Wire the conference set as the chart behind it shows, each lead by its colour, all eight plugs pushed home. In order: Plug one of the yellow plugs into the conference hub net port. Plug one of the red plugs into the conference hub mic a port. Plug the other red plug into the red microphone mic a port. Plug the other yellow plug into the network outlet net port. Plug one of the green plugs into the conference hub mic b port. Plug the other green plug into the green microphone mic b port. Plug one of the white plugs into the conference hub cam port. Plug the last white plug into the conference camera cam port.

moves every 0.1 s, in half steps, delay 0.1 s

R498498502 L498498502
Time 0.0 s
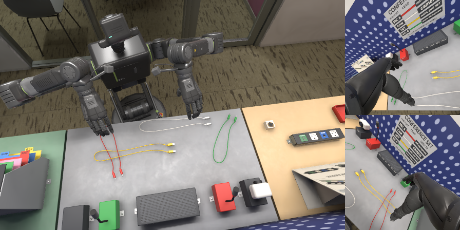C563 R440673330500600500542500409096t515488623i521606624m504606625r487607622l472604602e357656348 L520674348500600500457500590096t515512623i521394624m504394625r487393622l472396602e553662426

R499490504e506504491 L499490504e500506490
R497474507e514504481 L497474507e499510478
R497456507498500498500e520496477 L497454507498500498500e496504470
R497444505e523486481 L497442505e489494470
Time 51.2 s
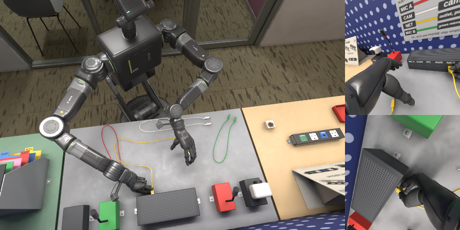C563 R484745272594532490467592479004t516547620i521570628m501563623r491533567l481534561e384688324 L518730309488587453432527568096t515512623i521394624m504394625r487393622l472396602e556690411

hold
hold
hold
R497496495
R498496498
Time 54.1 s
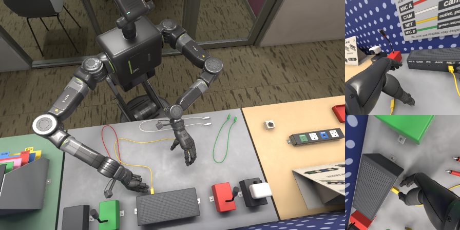C563 R478742274594532489466592478026t517547622i523581628m498593623r491533567l481534561e377686327 L518730309488587453432527568096t515512623i521394624m504394625r487393622l472396602e557690411

R489442555i499505498m503493501e463478520
R497468533i499507498m503496501
Ri499503498m502498501
Ri499499499
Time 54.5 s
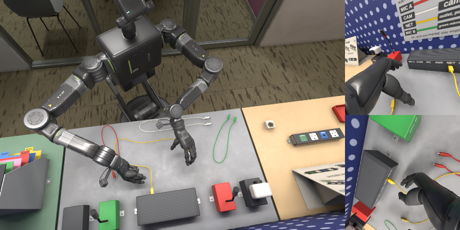C563 R475733283594531488467592478025t517547622i522588627m503586624r491533567l481534561e370683330 L518730309488587453432527568096t515512623i521394624m504394625r487393622l472396602e557690411

Rm501500501
B500501499
B503506492
B508515479
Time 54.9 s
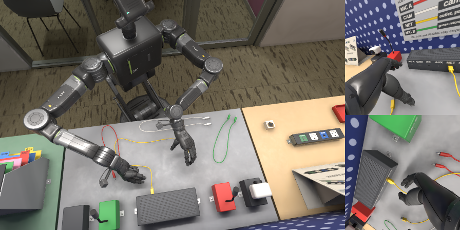C563 R475733283594531489467592478024t517547622i521586626m504586625r491533567l481534561e370683330 L518730309488587453432527568096t515512623i521394624m504394625r487393622l472396602e557690411

R505496503 B514527464
B520537450
B525545439
B528550431
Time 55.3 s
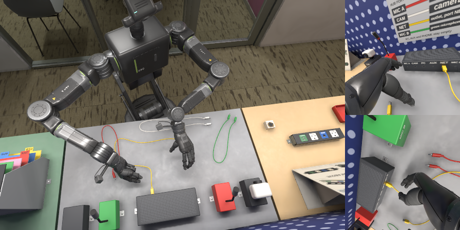C563 R470733284592531478464592482024t517547622i521586626m504586625r491533567l481534561e371683340 L515730305482587455440527576096t515512623i521394624m504394625r487393622l472396602e565690403

B531555425
B531555425
B531554426
B528549432
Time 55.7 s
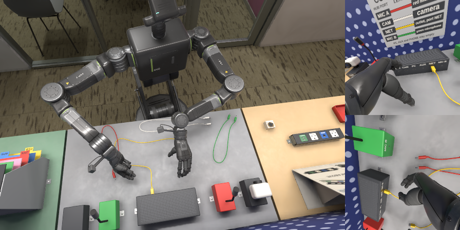C563 R462733286585531459461592490024t517547622i521586626m504586625r491533567l481534561e377683362 L511730297473587460458527587096t515512623i521394624m504394625r487393622l472396602e579690383

B525543440
B519535451
B514526464
B507515480
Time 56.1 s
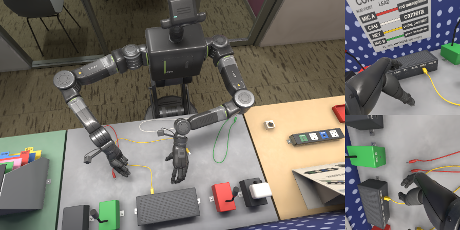C563 R455733289577532445460592497024t517547622i521586626m504586625r491533567l481534561e385683379 L505730291467587465473527592096t515512623i521394624m504394625r487393622l472396602e587690364

hold
hold
hold
hold
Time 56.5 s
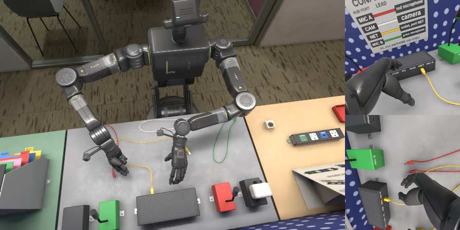C563 R454733290576531443461592497024t517547622i521586626m504586625r491533567l481534561e387683383 L504730291466587465475527593096t515512623i521394624m504394625r487393622l472396602e589690360

L506500501
hold
hold
hold
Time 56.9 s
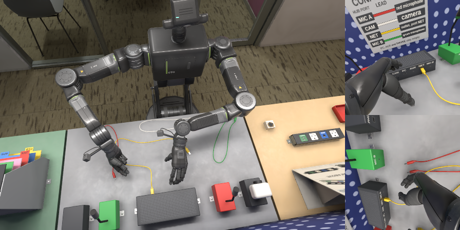C563 R454733289576531444460592498024t517547622i521586626m504586625r491533567l481534561e387683383 L505730291466587465475527593096t515512623i521394624m504394625r487393622l472396602e589690360

hold
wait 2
Rt500499500i500501500m500499500
Rt499488503i499505500m500488496
Rt498468506i496512500m501470483r499502500l500501500
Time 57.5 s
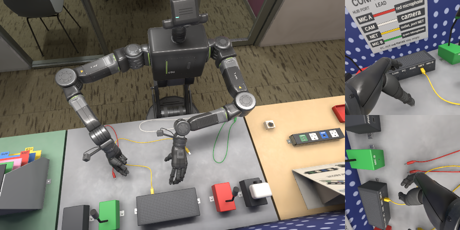C563 R454733289576531443460592498024t517547622i521586626m504586625r491533567l481534561e387683383 L504730291466587465475527593096t515512623i521394624m504394625r487393622l472396602e589690360

Rt499451502i495517498m502463464r499504500
Rt500453498i496514498m502473459r499506499l499503498
Rt500470495m501487472l499503499
Ri499503499l499503500
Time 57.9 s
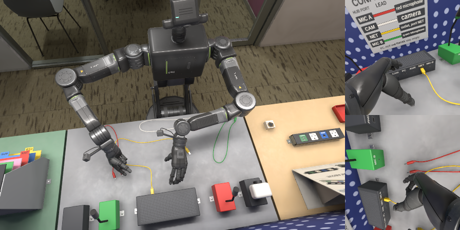C563 R454733289576531443460592498059t515502626i516603625m505547591r490537566l480536560e387683383 L504730291466587465475527593096t515512623i521394624m504394625r487393622l472396602e589690360

Rm500498493r500501500l500501500
Rm500500495l500501500
Rr500501500
hold
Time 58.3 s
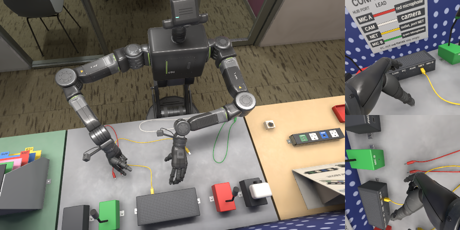C563 R454733289576531443460592498071t515488623i515606624m506543576r490540566l479538559e387683383 L504730291466587465475527593096t515512623i521394624m504394625r487393622l472396602e589690360

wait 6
R499498504500498510500t500509502i500491502
R493498506500496520500t500515502i500485502
R491498508500494531500t500515499i499484497
R488502511501492535500t500512494i500488492
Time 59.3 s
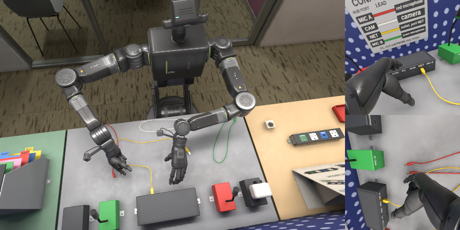C563 R453733290575536444455589497060t515496624i515597625m506543575r490540566l479539559e387682382 L504730291466587465475527593096t515512623i521394624m504394625r487393622l472396602e589690360

R488502511502492538500t500510488i500489485
R488502511502492540500t501511485i501489486
R488502511502492540500t501510488i501490491
R488502509502492540500t501512493i501490497
